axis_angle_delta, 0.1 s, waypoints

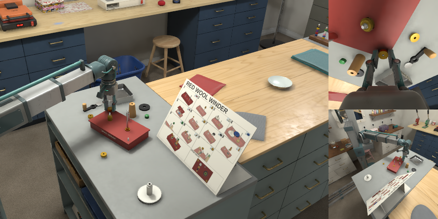R 477 -591 65, -1 0 -100, 46 89 0, 25. Base. Camera -911 -515 986, 80 -20 -56, -22 -98 4

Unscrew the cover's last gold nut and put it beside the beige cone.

position: 0.0 0.0 0.0; gripper: 1.5
base: 0.0 0.0 0.0
